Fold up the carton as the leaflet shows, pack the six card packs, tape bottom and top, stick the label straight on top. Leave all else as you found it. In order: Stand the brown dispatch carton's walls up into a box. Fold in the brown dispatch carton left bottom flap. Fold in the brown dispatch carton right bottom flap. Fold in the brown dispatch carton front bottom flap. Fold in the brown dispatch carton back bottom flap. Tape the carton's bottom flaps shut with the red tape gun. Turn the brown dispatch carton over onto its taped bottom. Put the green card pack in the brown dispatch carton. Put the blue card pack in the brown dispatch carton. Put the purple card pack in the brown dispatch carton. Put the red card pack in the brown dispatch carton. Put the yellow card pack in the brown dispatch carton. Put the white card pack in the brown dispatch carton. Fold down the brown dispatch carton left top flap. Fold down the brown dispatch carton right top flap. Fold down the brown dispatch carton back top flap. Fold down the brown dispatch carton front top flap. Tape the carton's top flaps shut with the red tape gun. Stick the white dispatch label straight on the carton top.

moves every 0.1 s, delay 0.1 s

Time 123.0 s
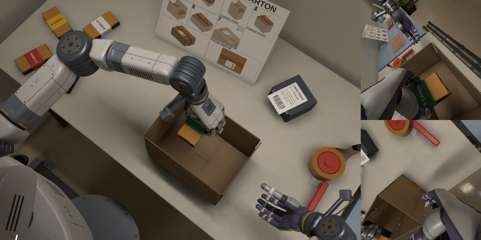C570 R558762296423521561516598487096t515488623i521605625m504606626r487607622l472604602e529739214 L517760345481597514424476560059t515491624i521417626m504417626r487418621l473419609e435730387

Lm500503499
hold
L500500500t499490500i500504500
Lt499491500
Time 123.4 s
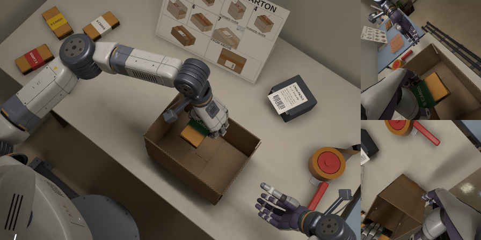C570 R558762296424521561516598487096t515488623i521605625m504606626r487607622l472604602e529739214 L517760345481597515424476561060t515492624i521417625m504417625r487418621l473419609e438730384

L502501499
Lt500489500i500505500
L501500500t500486499i500506500m500504500
Lt500485499
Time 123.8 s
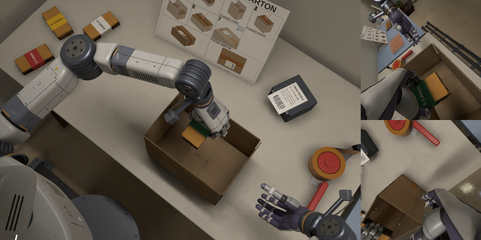C570 R558762296424521561516598487096t515488623i521605625m504606626r487607622l472604602e529739214 L518761345481597515424476561060t515492625i521417625m504417625r487418621l473419609e438730384

Lt500485499i500508500m501505500l500501500
Lt500486499
Lt500487499i500507499
Lt500488499i499506499m500504499l500502501
hold
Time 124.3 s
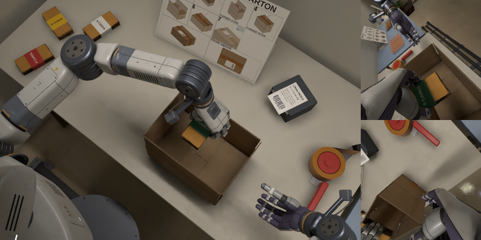C570 R558762296424521561516598487096t515488623i521605625m504606626r487607622l472604602e529739214 L518760345481597515424476561059t515491624i521417626m504417626r487418621l473420609e438730384

Lt500489499i500505500l500501500
L500512500t500490500i500504500l500499500e497502503
L500532500m500503500
L499548500t499491500
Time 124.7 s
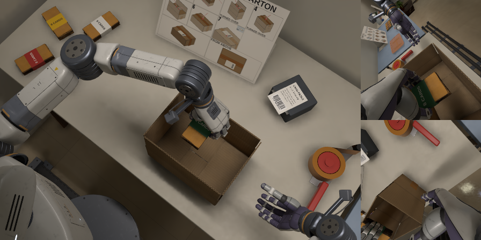C570 R558762296424521561516598487096t515488623i521605625m504606626r487607622l472604602e529739214 L518762345482597515424476561060t515492624i521417625m504417625r487418621l473420609e438730384

L500553501t499489500
L500552501t499487499i500506500m500504499
L499552500t500486499e497527503
L499552499500500500500i500507500e496526502
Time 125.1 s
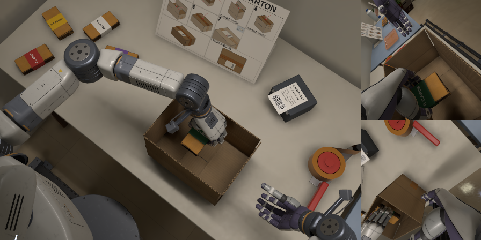C570 R558762296424521561516598487096t515488623i521605625m504606626r487607622l472604602e529739214 L518783345481597515424476561060t515492625i521417625m504417625r487418621l473419609e437742387

L500553500e498524500
L500549501t500488499
L500543501i500506499
L499533500t500494500i500503500m500502500r500501500
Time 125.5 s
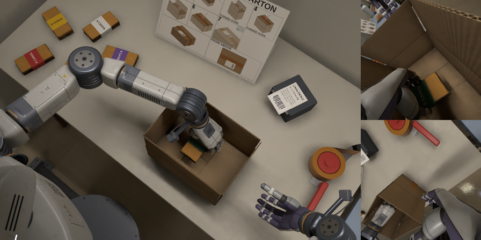C570 R558762296424521561516598487096t515488623i521605625m504606626r487607622l472604602e529739214 L518805345481597515424476561059t515491624i521417626m504417625r487418621l473419609e436752387

L499524500t500499500i500499500m500499500r500499500
L500514500t500502500i500498500m500498500r500498500l500498500
Lt500504500i500496500m500496500r500496500l500497500
Lt500507500i500493500m500492500r500491500l500489499
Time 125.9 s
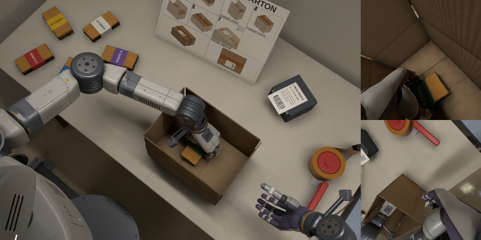C570 R558762296424521561516598487096t515488623i521605625m504606626r487607622l472604602e529739214 L518816345481597515424476561062t515493624i521415625m504416625r487417621l473419609e435759386

Lt500505500m500494500l500490498
Lt500502500
L500500500r500499500
Ll499497499
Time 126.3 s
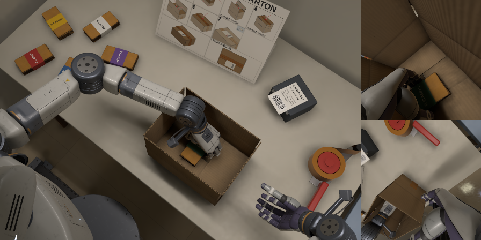C570 R558762296424521561516598487096t515488623i521605625m504606626r487607622l472604602e529739214 L518816345481597515424476561075t515499624i521409625m504409625r487408622l473410609e435759386

hold
hold
L499500501
hold
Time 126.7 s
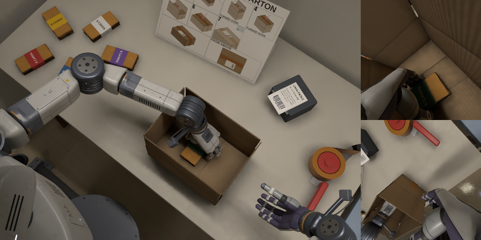C570 R558762296424521561516598487096t515488623i521605625m504606626r487607622l472604602e529739214 L518816345481597515424476561075t515498624i521409625m504409625r487408622l473408608e435759386

hold
hold
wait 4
L500472500
L500444500e501469505
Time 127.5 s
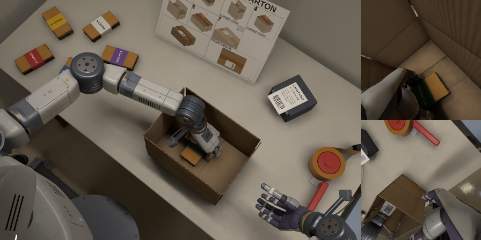C570 R558762296424521561516598487096t515488623i521605625m504606626r487607622l472604602e529739214 L518816345481597515424476561075t515498624i521409625m504409625r487408622l472408608e435759386

L500430500
L499432499
L500433500
L500435501t500506500i500494500m500494500r500494500l500494497e503463496
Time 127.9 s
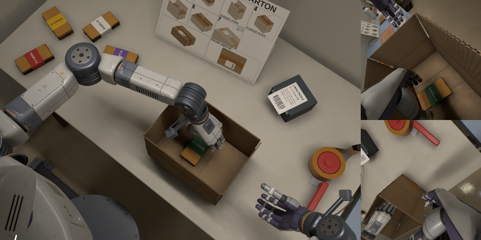C570 R558762296424521561516598487096t515488623i521605625m504606626r487607622l472604602e529739214 L517790345482597515424476561075t515498624i521409625m504409625r487408622l472408608e436745388

L495438503
L486447507499499500500t500504500
L468466518498498498500
L452484529497497496500
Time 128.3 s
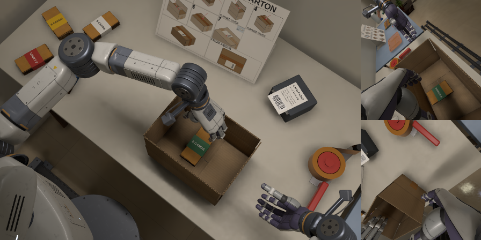C570 R558762296424520561516598487096t515488623i521605625m504606626r487607622l472604602e529740214 L515765346482597515424477561086t515504624i521403625m504403625r487403622l473406607e435732388

L442494536497497495500e439507540
L440497536496497495500
L440501534496496496500
L442506532496496496500
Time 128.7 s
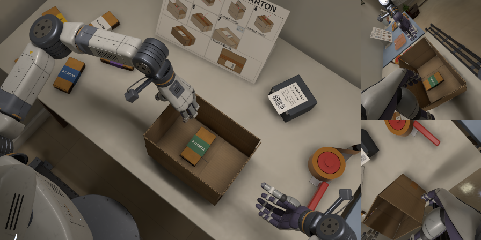C570 R558762296423521561516598487096t515488623i521605625m504606626r487607622l472604602e529739214 L494760360488599510420485558086t515504624i521403625m504403625r487402622l473406607e411734404

L444513532498497498500
L445520532499497500500e433514508
L446526531500497501500e434511502
L447530530500497501500e434511496
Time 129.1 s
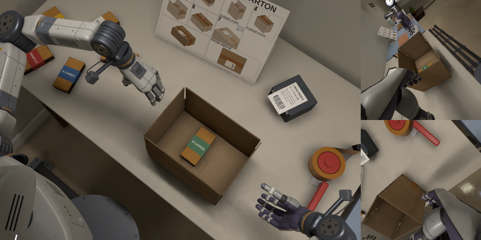C570 R558762296424521561516598487096t515488623i521605625m504606626r487607622l472604602e529739214 L470764374492600506417490554086t515504624i521403625m504403625r487402622l473406607e383741411

Re500502499 L448531530500497501500e436511491
L448531531499497500500e437506485
L448531530500497500500
L447532530500497501500
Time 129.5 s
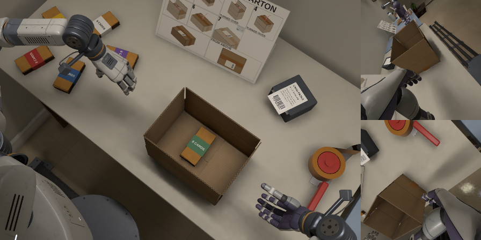C570 R558761296424521561516598487096t515488623i521605625m504606626r487607622l472604602e529740214 L449777388492600505414490551086t515504624i521403625m504403625r487402622l473406607e355745408

L449530529500498501500
L449530530500497500500
L448531530500497500500
L448531530500497501500
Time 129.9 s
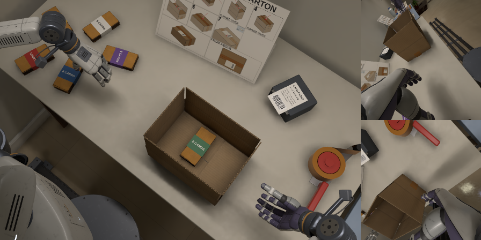C570 R558762296424521561516598487096t515488623i521605625m504606626r487607622l472604602e529740214 L427790401491599505412490547086t515504624i521403625m504403625r487402622l473406607e331744398

L448531531500497501500
L452529528500497500500
L469518518
L489506506
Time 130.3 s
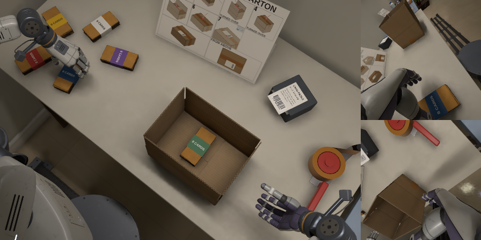C570 R558762296424521561516598487096t515488623i521605625m504606626r487607622l472604602e529740214 L405803414491599504410490543086t515504624i521403625m504403625r487402622l473406607e319739388

hold
hold
hold
L500500500
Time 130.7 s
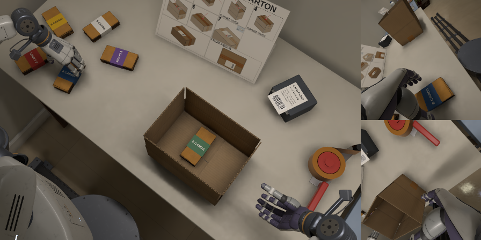C570 R558762296424521561516598487096t515488623i521605625m504606626r487607622l472604602e529740214 L403805415491599504410490543086t515504624i521403625m504403625r487402622l473406607e318738387

hold
hold
hold
Le498505500
hold
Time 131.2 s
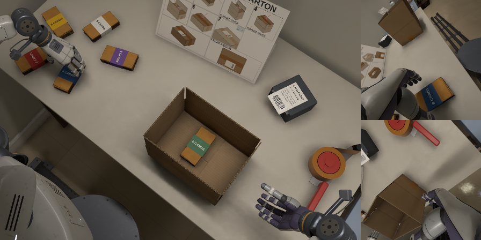C570 R558762296424521561516598487096t515488623i521605625m504606626r487607622l472604602e529740214 L403805415491599504410490543086t515504624i521403625m504403625r487402622l473406607e318738387

Le499506500
Re500497500
Re501496500 Le499508499
hold
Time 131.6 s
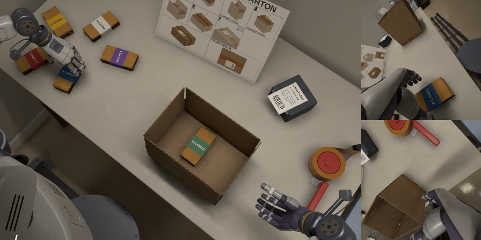C570 R558762296423521561516598487096t515488623i521605625m504606626r487607622l472604602e529740214 L403805415491599504410490543086t515504624i521403625m504403625r487402622l473406607e318740387

hold
hold
hold
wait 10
L500513500
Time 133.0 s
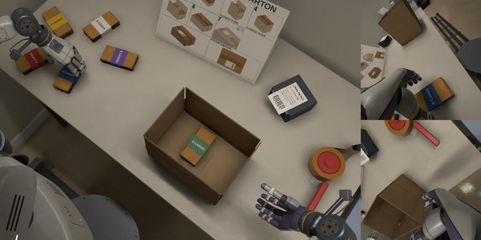C570 R558762296423521561516598487096t515488623i521605625m504606626r487607622l472604602e529739214 L403805415491599504410490543086t515504624i521403625m504403625r487402622l473406607e317742387

L500526499
L500533498
L501530499t500494500i500506500m500506500r500506500l499506502
L501519499t500488500i500512500m500512500r500512500
